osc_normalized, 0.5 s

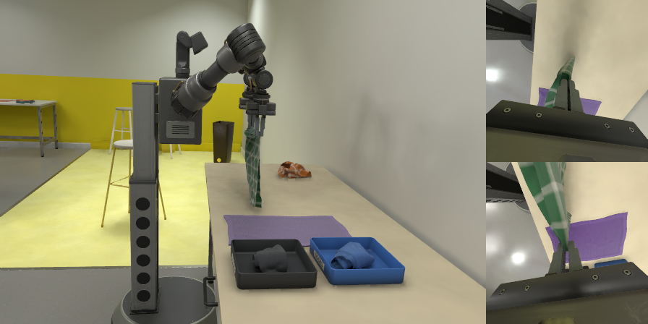R 354 -298 1157, 0 0 -100, 100 0 0, 8. L 355 -86 1158, 0 0 -100, 100 0 0, 2. Base. Camera 56 -1819 1385, 15 96 -22, 99 -14 5

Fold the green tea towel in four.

[0.013, 0.002, -0.004, 0.000, 0.000, 0.000, 0.92, 0.013, 0.002, -0.007, 0.000, 0.000, 0.000, 1.00, 0.000, 0.000, 0.000]
